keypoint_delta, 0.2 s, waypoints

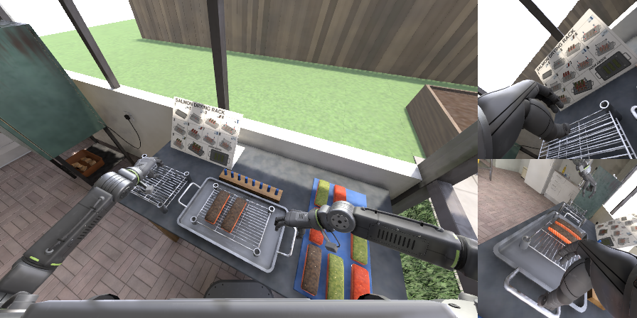R 177 608 181, -12 99 -13, -91 -5 42, 64, tips 13 1 105, 20 77 105, 5 78 105, -8 34 55, -18 32 50. L -332 524 398, 1 92 39, -14 39 -91, 27, tips 13 -20 104, 20 -59 105, 6 -59 105, -8 -33 56, -18 -33 50. Base. Head 0 49. Camera 699, 0 75 66, 100 0 0

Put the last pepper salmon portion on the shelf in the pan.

R568508420496500498504501494t500500500i500500500m500500500r500500500l500500499 L500500500501498504499502496t500499500i500499500m500499500l500500500 B500499501
